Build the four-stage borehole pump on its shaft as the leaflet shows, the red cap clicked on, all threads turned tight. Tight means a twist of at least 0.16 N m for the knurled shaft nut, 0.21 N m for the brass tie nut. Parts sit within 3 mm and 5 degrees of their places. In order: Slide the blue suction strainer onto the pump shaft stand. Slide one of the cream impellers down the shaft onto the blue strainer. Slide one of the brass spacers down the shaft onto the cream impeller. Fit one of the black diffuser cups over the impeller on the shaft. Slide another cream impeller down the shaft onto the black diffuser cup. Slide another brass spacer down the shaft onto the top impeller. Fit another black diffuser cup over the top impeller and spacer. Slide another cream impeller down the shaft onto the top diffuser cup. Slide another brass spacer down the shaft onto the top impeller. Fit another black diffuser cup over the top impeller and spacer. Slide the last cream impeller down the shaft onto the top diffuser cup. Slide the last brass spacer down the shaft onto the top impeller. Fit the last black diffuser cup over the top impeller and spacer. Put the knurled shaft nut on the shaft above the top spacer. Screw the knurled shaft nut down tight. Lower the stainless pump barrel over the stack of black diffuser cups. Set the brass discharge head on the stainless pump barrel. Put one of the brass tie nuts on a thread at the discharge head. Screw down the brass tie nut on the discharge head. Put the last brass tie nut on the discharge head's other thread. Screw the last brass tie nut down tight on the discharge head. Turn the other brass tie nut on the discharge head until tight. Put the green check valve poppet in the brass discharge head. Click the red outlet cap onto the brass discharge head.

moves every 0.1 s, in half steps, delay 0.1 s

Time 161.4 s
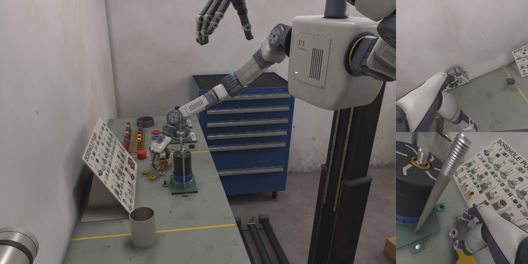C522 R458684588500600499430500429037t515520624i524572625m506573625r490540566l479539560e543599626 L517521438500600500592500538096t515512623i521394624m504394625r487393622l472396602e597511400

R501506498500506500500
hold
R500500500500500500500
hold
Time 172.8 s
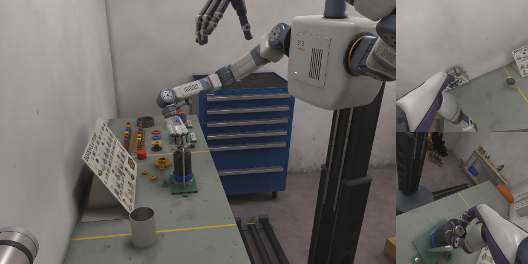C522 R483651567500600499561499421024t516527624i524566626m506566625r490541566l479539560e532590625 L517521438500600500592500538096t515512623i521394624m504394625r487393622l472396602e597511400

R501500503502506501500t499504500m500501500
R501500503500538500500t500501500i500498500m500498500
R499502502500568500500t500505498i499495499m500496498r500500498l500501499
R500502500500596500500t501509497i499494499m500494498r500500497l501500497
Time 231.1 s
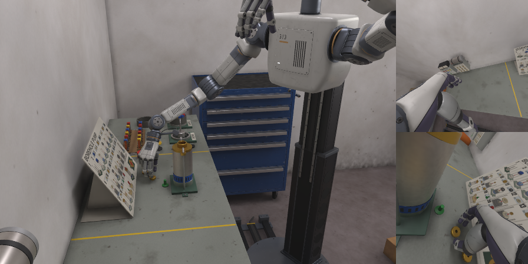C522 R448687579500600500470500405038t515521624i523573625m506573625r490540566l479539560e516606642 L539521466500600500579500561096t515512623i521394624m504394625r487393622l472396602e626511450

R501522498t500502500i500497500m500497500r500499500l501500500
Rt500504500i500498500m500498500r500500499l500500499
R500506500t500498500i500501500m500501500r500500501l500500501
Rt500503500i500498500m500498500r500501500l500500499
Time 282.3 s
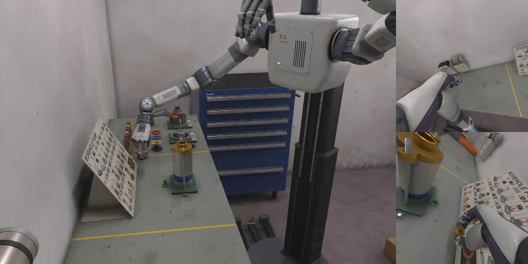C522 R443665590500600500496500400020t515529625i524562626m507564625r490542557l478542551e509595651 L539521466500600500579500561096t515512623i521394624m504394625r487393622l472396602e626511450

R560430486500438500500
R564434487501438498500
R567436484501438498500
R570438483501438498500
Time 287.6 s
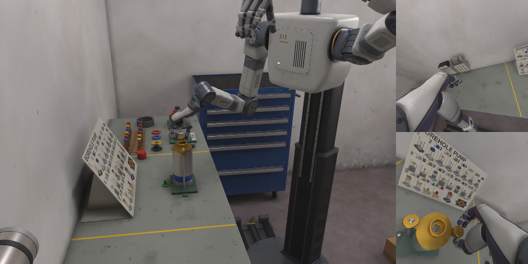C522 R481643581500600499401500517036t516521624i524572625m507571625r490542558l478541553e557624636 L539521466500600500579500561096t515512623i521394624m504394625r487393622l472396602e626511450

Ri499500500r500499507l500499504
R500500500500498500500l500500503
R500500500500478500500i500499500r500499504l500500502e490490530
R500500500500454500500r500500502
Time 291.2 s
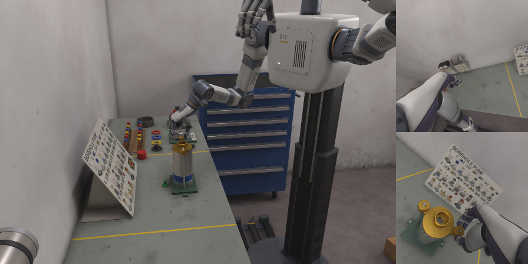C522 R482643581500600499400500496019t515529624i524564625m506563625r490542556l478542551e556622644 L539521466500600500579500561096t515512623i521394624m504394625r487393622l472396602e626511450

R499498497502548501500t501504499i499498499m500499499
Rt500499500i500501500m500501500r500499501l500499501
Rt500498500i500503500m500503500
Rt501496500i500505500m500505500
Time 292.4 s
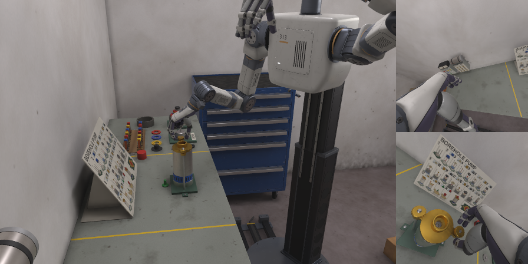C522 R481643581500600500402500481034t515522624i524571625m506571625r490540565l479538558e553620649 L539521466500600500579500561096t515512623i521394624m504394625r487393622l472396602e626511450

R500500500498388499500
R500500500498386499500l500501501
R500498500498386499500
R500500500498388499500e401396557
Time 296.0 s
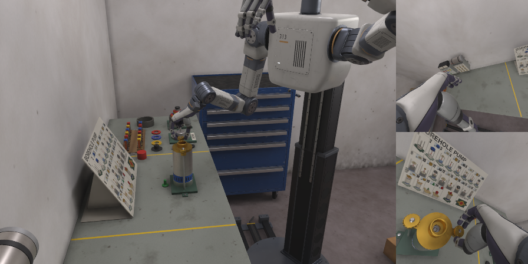C522 R482643581500600499401500517031t515524624i524570625m506570625r490541559l478540552e557624636 L539521466500600500579500561096t515512623i521394624m504394625r487393622l472396602e626511450

Rl501499505
R500500500500482500500r500500502
R499500502500458500500r500500502l500500502
R499500502500426500500r500500502l500500502
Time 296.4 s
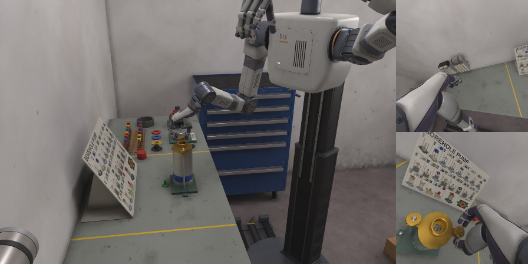C522 R481643581500600500400500504034t515522624i524572625m506571625r490540562l479539557e556623641 L539521466500600500579500561096t515512623i521394624m504394625r487393622l472396602e626511450

R499500502500402500500r500500502
R499500502500388500500r500500502l500500502
R499500502498384499500r500500502
R500498500498384499500
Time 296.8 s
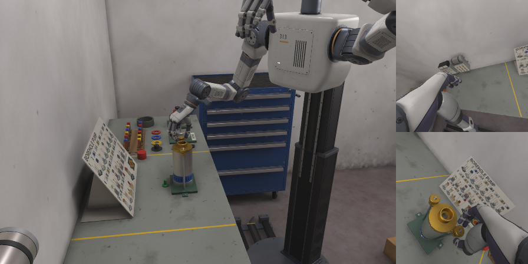C522 R482643581500600501423501437034t515522624i524572625m506571625r490540565l478539560e545610664 L539521466500600500579500561096t515512623i521394624m504394625r487393622l472396602e626511450

R500498500498382499500r500500501
R498498499498386499500l501500500e400404539
R497500501498388499500
R498500499498388499500e428472470
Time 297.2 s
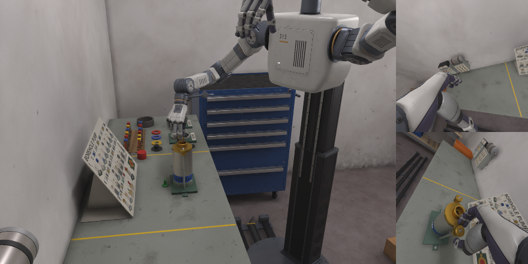C522 R482643581500600501491501400034t515522624i524572625m506571625r490540566l479539560e525591674 L539521466500600500579500561096t515512623i521394624m504394625r487393622l472396602e626511450

R498498499498386499500i499499500
R501498498497382497500t500504500i499495500m501496500
R501502498499382497500m501497501
R501500498500396500500i500495500m500496501
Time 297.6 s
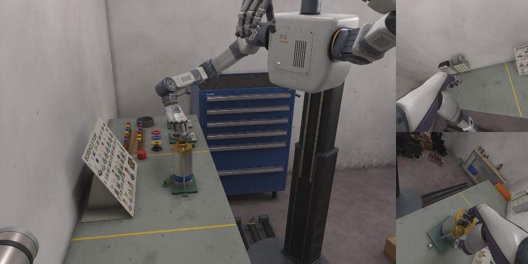C522 R482643581500600499565499424028t515525624i523568625m506568625r490540566l479539560e512591661 L539521466500600500579500561096t515512623i521394624m504394625r487393622l472396602e626511450

R501500498500416500500t500503500i500495500m500496500
R500500500500446500500t500503500m500495500
Rt500499500i500495500m500495500
R499500502502510501500i501500500m500495500
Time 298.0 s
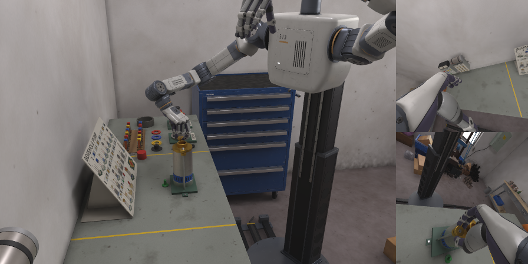C522 R482643581500600499590499457022t515526624i524564626m506563626r490540566l479539560e506592652 L539521466500600500579500561096t515512623i521394624m504394625r487393622l472396602e626511450

R499500502502538501500t500503499i500498499m500499499
R498500504502570501500t500508498i499496498m500498498r500500498l500500498
R499500502500596500500t501512497i499494498m500495497r500500497
R499500502500610500500l501500497
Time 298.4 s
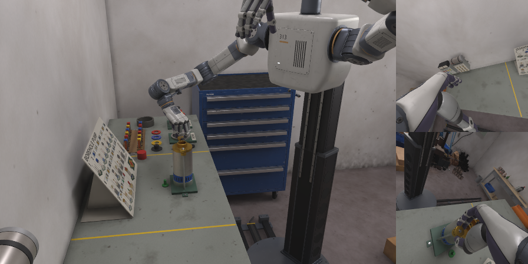C522 R482643581500600500565500424021t515528623i524563625m507564625r490540564l479539558e512591661 L539521466500600500579500561096t515512623i521394624m504394625r487393622l472396602e626511450

R499500502500618500500t502510498r500500497e562488580
R497500501500616500500m499493497r500500497l501500497e567498564
R498500499497614501500r500500497e582532538
R500500500497612501500t501508498r500500497l500500498e592560512
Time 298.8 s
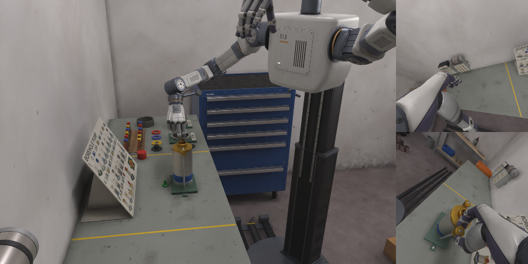C522 R482643581500600500491500400020t516528624i524563625m506564625r490540561l479539555e525592673 L539521466500600500579500561096t515512623i521394624m504394625r487393622l472396602e626511450

R500500500499616502500m500494498r500501497l500500498
R497500501500618500500e599594448
R497500501500620500500r500501498l500501498
R499500502502618501500
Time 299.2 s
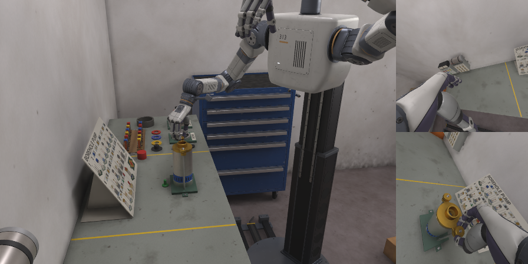C522 R482643581501600499422500438020t515528624i524563625m506564625r491541558l479540553e545610665 L539521466500600500579500561096t515512623i521394624m504394625r487393622l472396602e626511450

R497500501502616501500i499496499r499501499
R497500501502606501500t500509498i499495499r499501499l500501499
R499500502502588501500
R499500502502556501500t500505499i499498499m500497499
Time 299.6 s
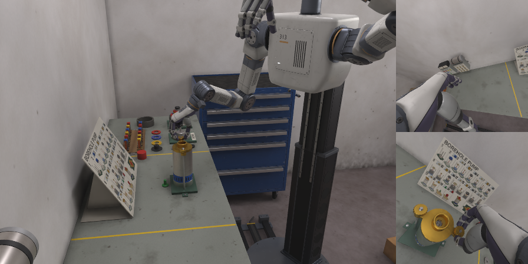C522 R482643581500600499400500506020t515528624i524563625m506564625r490542557l478541552e557623640 L539521466500600500579500561096t515512623i521394624m504394625r487393622l472396602e626511450

R499500502502526501500t501500500i500500499m500501500r501499501l500499501
Rt500498500i500503500m500502500
Rt500496500i500504500m500504500
Rt500496500i500504500m500504500
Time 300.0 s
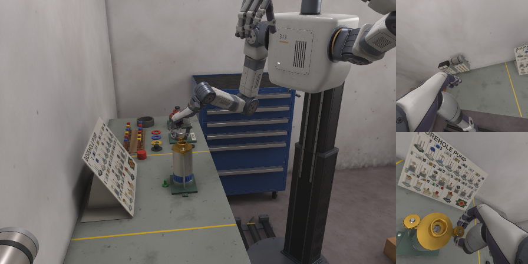C522 R482643581500600499402500518025t515526624i524565625m507566625r491541557l478540552e558624636 L539521466500600500579500561096t515512623i521394624m504394625r487393622l472396602e626511450

Ri500503500
Rt500499500i500504500m500503500r499499502l501499502
Rm500503500r499501504l501498503
Rr499500505l501499505
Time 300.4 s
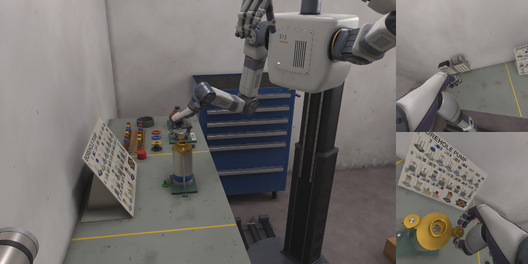C522 R481643581500600499401500517032t515523624i524570625m507570625r490540559l479539554e557624636 L539521466500600500579500561096t515512623i521394624m504394625r487393622l472396602e626511450

R500498500500486500500i500501501r500499504
R500500500500460500500t500499501r500499503l500501503
R499500502500430500500r500500502l500500502
R499502502500404500500r500500502
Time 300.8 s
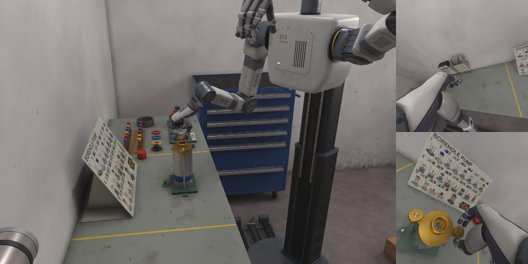C522 R481643581500600500400500492034t515522625i524571626m507572625r490540564l479539559e555622645 L539521466500600500579500561096t515512623i521394624m504394625r487393622l472396602e626511450

R499500502500386500500r500500502l500500501
R500500500498380499500
R500498500498378499500
R500498500498382499500
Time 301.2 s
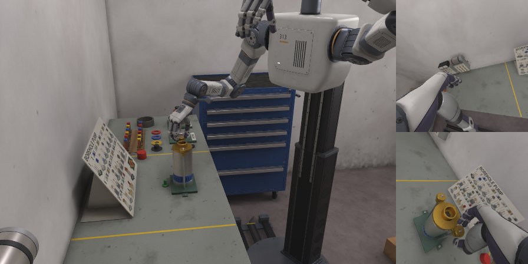C522 R482643581500600501437501422034t515522625i524571626m507572625r490540566l478539560e540605669 L539521466500600500579500561096t515512623i521394624m504394625r487393622l472396602e626511450

R498498499498384499500e397402540
R497498501498388499500
R497498501498388499500t500507500i500494500m500495500e428472470
R500498500498384499500
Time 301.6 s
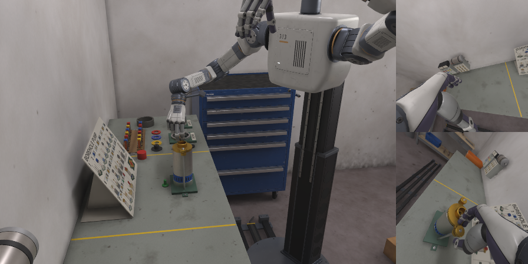C522 R481643581499600501511501401032t515523625i524570626m506570625r490540566l478539560e521590672 L539521466500600500579500561096t515512623i521394624m504394625r487393622l472396602e626511450

R501500498497386497500t500507500i500493500m500495500
R501500498499402497500t500506499i500498499m500501500
R498500499500428500500t500501499i500498499m500499500
R500500500500464500500t500506498i499497499m500498499r500501499
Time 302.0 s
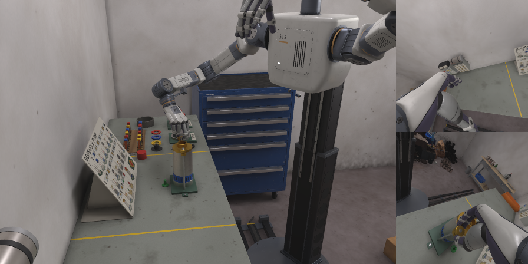C522 R481643581500600500571500429022t516528625i524565625m506567625r490540566l478539560e511591659 L539521466500600500579500561096t515512623i521394624m504394625r487393622l472396602e626511450

R500500500500496500500t499510497i499494499m500495499r500500497l501500497
R501500498500530500500t500512496i499493498m500495498
R500500500500560500500t500512497r500500497
R500500500500590500500r500500497l501501497
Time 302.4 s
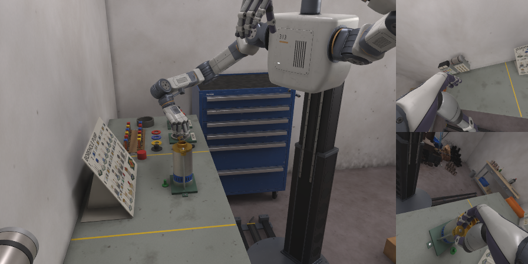C522 R482643581500600500559499419020t515529624i524563625m507565625r490540563l479539557e513591663 L539521466500600500579500561096t515512623i521394624m504394625r487393622l472396602e626511450

R500500500502610501500i499495499r500500497e557488571
R499500497500616500500t502511497r500500497l500500498e574512556
R499500497500616500500r500501497l500500498e587542529
R499500497500618500500e597566501
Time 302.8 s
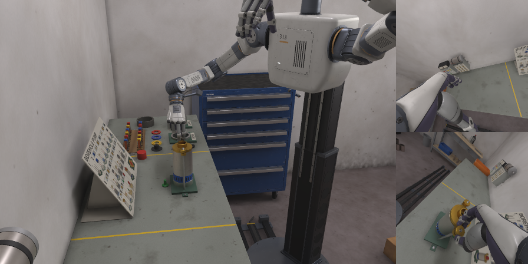C522 R482643581501600500486500401020t515530624i524563625m507565625r490540559l479540554e527594673 L539521466500600500579500561096t515512623i521394624m504394625r487393622l472396602e626511450

R498500499500616500500
R498500499500618500500r500501498l500501498e602600436
R496500498502622501500
R496500498502622501500
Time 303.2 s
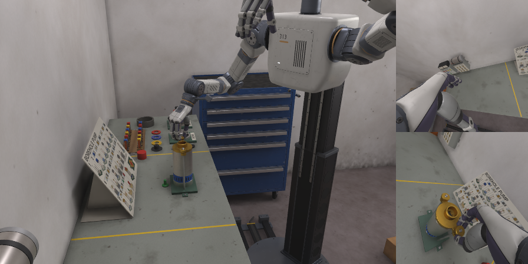C522 R482643581501600499418500443020t516530624i524563625m507565625r490541557l479541552e547612662 L539521466500600500579500561096t515512623i521394624m504394625r487393622l472396602e626511450

R496500500502620501500r499501499l500501499
R497500501502602501500
R497500501503578499500t501509498i499496499m499497499
R497500501503542499500t500503500i500499500m500499500r501500500
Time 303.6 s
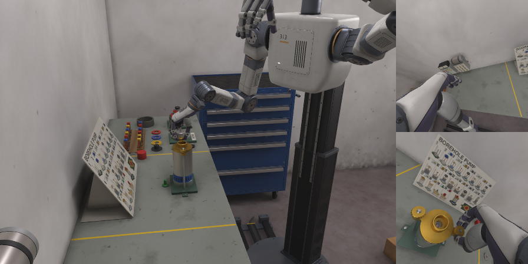C522 R482643581500600498401500510020t516529624i524563625m506565624r490542556l478542551e558624638 L539521466500600500579500561096t515512623i521394624m504394625r487393622l472396602e626511450

Rt500499500i500501500m500501500l500499500
Rt500497500i500504500m501504500
Rt500496499i500506500m500506500
Rt499495499i500507500r499499504l500500502
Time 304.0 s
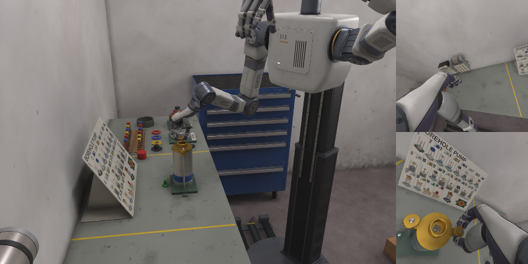C522 R481643581500600499402500517028t516525624i524567625m507568625r491542556l478541551e558625635 L539521466500600500579500561096t515512623i521394624m504394625r487393622l472396602e626511450

Rl501499505
Rt499498500i499502500r499499507l501499504
R501500498l501498503
Rm500500501r500500504l501499503
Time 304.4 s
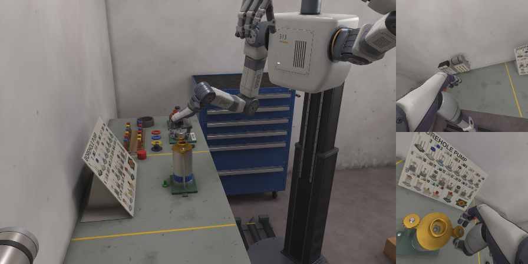C522 R481643581500600499401500517035t515522624i524571625m506571625r490540563l479539556e558625635 L539521466500600500579500561096t515512623i521394624m504394625r487393622l472396602e626511450

Rr500500502
R501500498t500501500r500500502
Rl500500502
hold
hold
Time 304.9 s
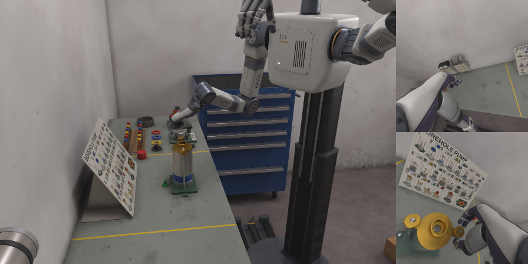C522 R482643581500600499401500517034t515522624i523571625m507571626r490540566l479538559e558625635 L539521466500600500579500561096t515512623i521394624m504394625r487393622l472396602e626511450

hold
R500500500500474500500
R500500500500444500500
R498500504500412500500e466458614
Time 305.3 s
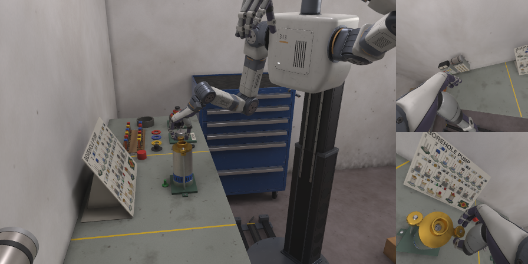C522 R482643580500600500400500499034t515522624i523571625m507571626r490540566l479539559e557623641 L539521466500600500579500561096t515512623i521394624m504394625r487393622l472396602e626511450

R500500504500394500500
R501500503499382502500
R500500500498380499500
R500500500498380499500
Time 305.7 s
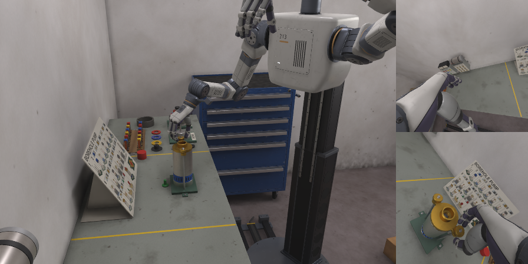C522 R482643581500600501429501429034t515522624i523571625m507571626r490540566l479539559e543608666 L539521466500600500579500561096t515512623i521394624m504394625r487393622l472396602e626511450

R498498499498382499500e393396560
R498498499498384499500
R498498499496386498500t500502501i500496500m500496500e418456484
R497498501498382499500t500504500i500495500m500494500
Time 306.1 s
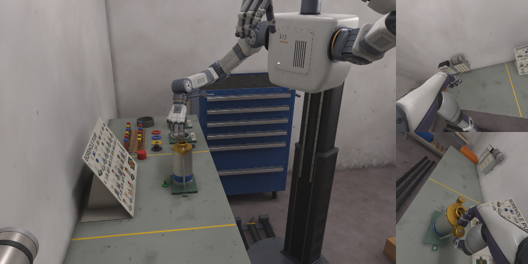C522 R482643581500600501502501400032t515523624i523570625m506570626r490540566l479539559e523591672 L539521466500600500579500561096t515512623i521394624m504394625r487393622l472396602e626511450

R500498500498380499500t500504500i500495500m500494500
R501500498498396499500t500505500i500495500m500495500
R501500498499416497500t500504500i500499500m500501500
R500500500500450500500t499500500i500499500m500499500
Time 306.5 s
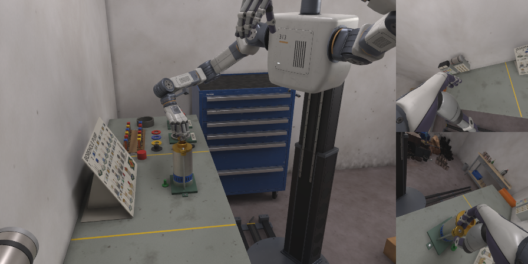C522 R482643581500600499568499426023t516526625i523565626m506564626r490540566l479539559e512592660 L539521466500600500579500561096t515512623i521394624m504394625r487393622l472396602e626511450

Rt499505499i500498499m500498499
R502500501502516501500t500509498i500495499m500494498r500500497l500501498
R500500500500546500500t501510498l501500497
R500500500500580500500t501508498i500497499m500496498r500500497l501501497
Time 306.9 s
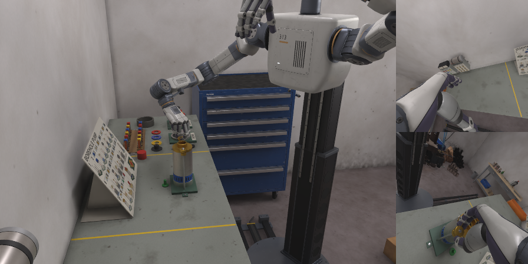C522 R482643581500600500564500423021t515527625i524563625m506563625r490540564l479539558e512592661 L539521466500600500579500561096t515512623i521394624m504394625r487393622l472396602e626511450

R499500502500604500500t501509498i499497499m500495498r500500497l501501497e558492569
R500500500500616500500i499496499e569500565
R502500501500618500500t502510497i499495499m499494498r500500497l500500498e585532539
R501500498500616500500t502512497m499493498r500501497l500500498e594558513
